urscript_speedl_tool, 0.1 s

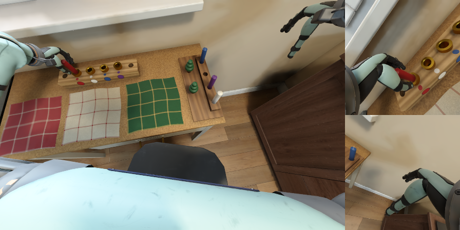R 330 276 316, 0 100 0, 12 0 99, 81, tips 13 -10 103, 18 89 104, 3 90 105. L -443 407 353, -1 100 0, 9 0 -100, 38, tips 12 -14 104, 18 -65 105, 3 -65 105. Base. Head 7 59. Camera 1260, -3 95 32, 100 3 0

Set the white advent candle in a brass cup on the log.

speedl(in_tool([0.000, 0.000, 0.000, 0.00, 0.00, 0.00]), a=5) # right
rq_move(0) # right
set_thumb([0.000, 0.000, 0.000]) # right
set_index([0.000, 0.000, 0.000]) # right
set_middle([0.000, 0.000, 0.000]) # right
speedl(in_tool([0.010, -0.009, -0.060, 0.00, 0.00, 0.00]), a=5) # left
rq_move(133) # left
set_thumb([0.000, 0.000, 0.000]) # left
set_index([0.000, 0.000, 0.000]) # left
set_middle([0.000, 0.000, 0.000]) # left
set_base([0.000, 0.000, 0.00])
set_head([0.00, 0.00])
